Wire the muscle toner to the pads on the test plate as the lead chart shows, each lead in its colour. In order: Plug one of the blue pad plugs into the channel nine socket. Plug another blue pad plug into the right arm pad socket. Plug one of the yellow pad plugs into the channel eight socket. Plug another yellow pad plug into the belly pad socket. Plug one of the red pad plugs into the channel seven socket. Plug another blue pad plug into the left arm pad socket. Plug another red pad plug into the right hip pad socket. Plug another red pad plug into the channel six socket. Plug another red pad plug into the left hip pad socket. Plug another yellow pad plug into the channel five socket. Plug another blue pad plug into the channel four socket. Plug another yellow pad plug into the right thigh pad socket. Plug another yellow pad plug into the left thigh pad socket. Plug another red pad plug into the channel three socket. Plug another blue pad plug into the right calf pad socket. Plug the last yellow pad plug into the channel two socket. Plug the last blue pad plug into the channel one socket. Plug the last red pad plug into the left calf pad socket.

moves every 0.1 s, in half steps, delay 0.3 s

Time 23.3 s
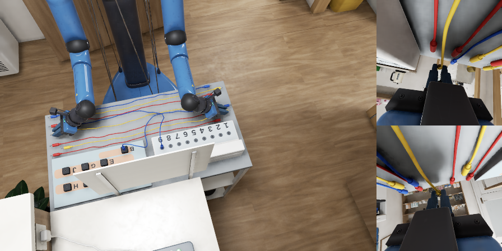C566 R368801370428567481522495403011e391761459 L558800403572567517472506596012e498757471

R557476460498508463500 L456468454479490530500
R558478462498508463500 L453472455479490530500
R561480465498510463500 L451476455479490530500
R562482467498510463500 L449480456479490530500
R562484467498508463500 L447484458480490532500
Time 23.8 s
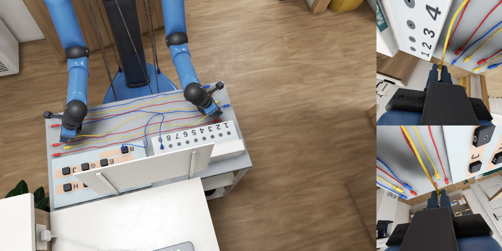C566 R383791359454587484511487401011e393757445 L547786393550587507459516590012e500754464

R563488471498508463500 L446488461480492532500
R563488473498510463500 L446486461480492532500
R564490475498508463500 L444488461482492532500
R564490475500508463500 L445492463482492532500
R564494475500508463500 L445494463482494534500
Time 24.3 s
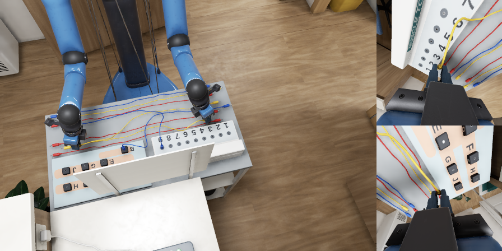C566 R401787349486598485497485401011e395752433 L533781381522597493446519582012e502751459

R564496475500508463500 L443496464482494534500
R564500477500508463500 L443500464482494534500
R565502478500508463500 L441504466482496534500
R563508481502508462500 L441508466485496535500
R561512480502508462500 L441512466485496535500
